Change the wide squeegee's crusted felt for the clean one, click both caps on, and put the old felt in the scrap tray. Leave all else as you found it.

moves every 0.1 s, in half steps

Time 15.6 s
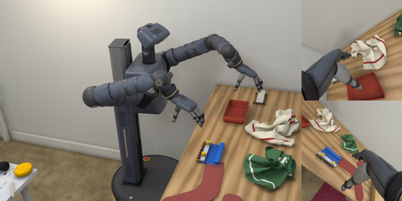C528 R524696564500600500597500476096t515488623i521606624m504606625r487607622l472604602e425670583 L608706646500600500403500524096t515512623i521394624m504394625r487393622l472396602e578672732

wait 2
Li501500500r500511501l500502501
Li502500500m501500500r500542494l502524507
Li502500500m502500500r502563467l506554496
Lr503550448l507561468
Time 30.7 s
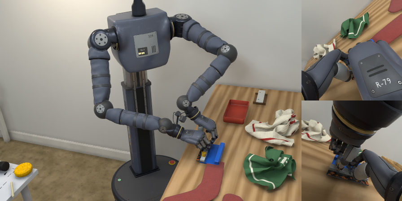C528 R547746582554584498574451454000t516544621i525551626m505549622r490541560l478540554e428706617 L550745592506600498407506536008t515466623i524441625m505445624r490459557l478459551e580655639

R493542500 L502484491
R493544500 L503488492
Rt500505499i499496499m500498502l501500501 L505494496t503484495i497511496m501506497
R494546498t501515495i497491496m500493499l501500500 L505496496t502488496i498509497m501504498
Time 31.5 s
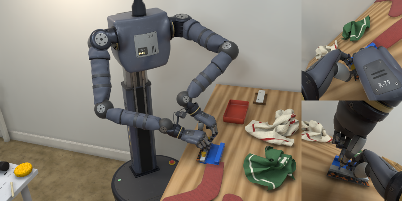C528 R548746582555584498574451454000t515555617i525545623m503547620r490542558l479541553e429706617 L551739592506600497407507536008t516466623i524440625m506446624r490457556l478459551e581651640

Rr499501498
Ri496494497m502492499
Rt502507497m502493499r499501499l500500499
Rt501499501i498497498m503496501r500501498l500501498
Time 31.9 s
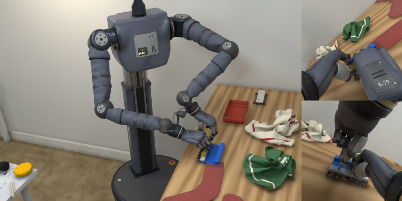C528 R548746582554584498574451454000t515556617i524546623m503547620r490543556l478542551e429706617 L550739592506600497407507536008t516466623i524440625m506446624r490457556l478459551e581651640

Rt500491504i500501500m503500503r500501498
Rt499487505i501502502m502502505
Rt497487505r500499502l501499502 L504504495
Rt496487504i500501501m500502505r500498503l501498503 L504506495
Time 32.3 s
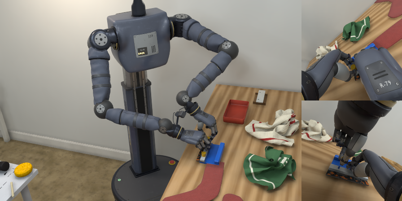C528 R547746582554584498574451454000t517555618i526549625m506547620r490543555l478542550e428706617 L550739592506600497407507536008t516466623i524440625m506446624r490457556l478459551e581651639

Ri500501500r500498504l501498504
Rt495487503r500499503
Ri501501500m500503505
Rt495488503i502502501r500500501
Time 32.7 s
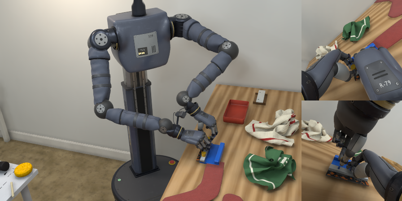C528 R548746582554584498574451454000t517554617i525548625m505546620r490541560l478540554e429706617 L550739592506600497407507536008t516466623i524440625m506446624r490457556l478459551e581651640

Rt495488503 L514500501t501490497i498508497m500502499
Rt494488503i502503501m500503506l500500501 L530496510t501492498m500501500
Ri502503501m499503506 L551500519t501493498i498507498
Rt494489503i502504501 L567512528i498506498m500501500
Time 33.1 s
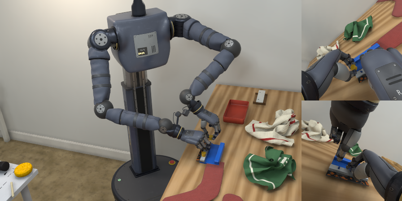C528 R548746582554584498574451454000t516552617i526547625m505546620r490541560l478540555e429706617 L556738594506600497407507536009t516467623i524440625m506445625r490457556l478459551e586650643

L573526530t501493498
Rl501500500 L569536528t500494498i499506498m500501499
L553542520
Rt494491502 L534542511i499505498
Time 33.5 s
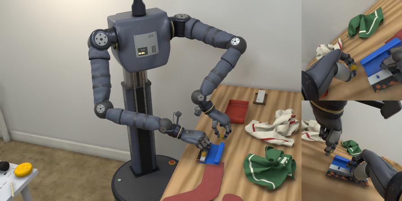C528 R548746582554584498574451454000t516549617i528551626m505546620r490541560l479540555e429706617 L569744601506600497407507536010t515467623i524440625m506444625r490457556l478459551e593650651

L516536502t501495499
Rm499504505 L507528498i499504499m500501500
Ri499499500m499504506 L502518497t500498500i500502500
Ri498499500 Lt499500500i501500500m500499500
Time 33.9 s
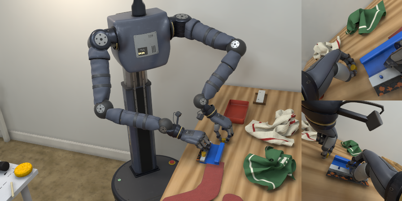C528 R548746582554584498574451454000t516547616i528552626m504547620r490541560l479540555e429706617 L571750602506600497407507536011t516468623i524440625m506444625r490457556l478459551e593654652

Ri498498500 Lt500502500i500499500m500498500
Rt495494502i498498499 L502502494t500503500i500497500m500497500
R490534500t495494502 L502500494t500504500i499496500m500496500
R490512500 Lt500506500i500493500m500489500r500501502l500501501
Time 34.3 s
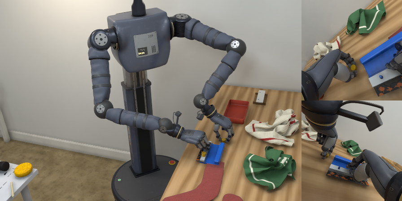C528 R547745582554584498574452454000t515545617i525549625m504547622r490541560l479540555e428706617 L571750602506600497407507536017t515471624i524437625m506441625r490457556l478459551e593653652

R490490487506500509500 L502486497t500504500i500494500m500490500r500502506l501502505
R487468470503498512500i502503501m499502502 L503468500t500498500i500501500m500498500r500502510l501502508
R482450444499496517500t499497501i502506502m499502501r500500501l500500501 L493458512495500494500t500495500i500504500m500504500l501501507
R473446424498494526500t500490502i502513503m500510501r500499503l500499502 L481458525485500486500
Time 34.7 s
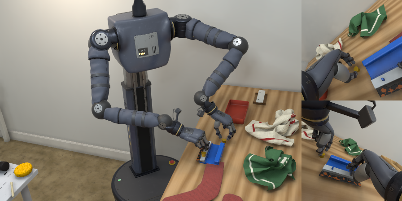C528 R544740576546589500579459454000t511540619i525548625m503551626r490541560l479540555e426701609 L571744602507600496407508536022t515472624i524435625m506435625r490460565l479461558e595650652

R465454411497492530500t501484503i501517502m502517500r500499505l500499504 L457462513476500482500t500497500i500504500m500505500
R466466406497492533500t502486502i499516500m502516499r500499505l500499504 L434468485475500481500t500497500i500504500m500505500
R470482417498492536500t502492502i499513500r500500502l500500502 L418478460475500481500i500504500m500505500
R476498436496492538500i499507499m501503500r500500501 L418486445476500482500t500498501i500505500m500505500
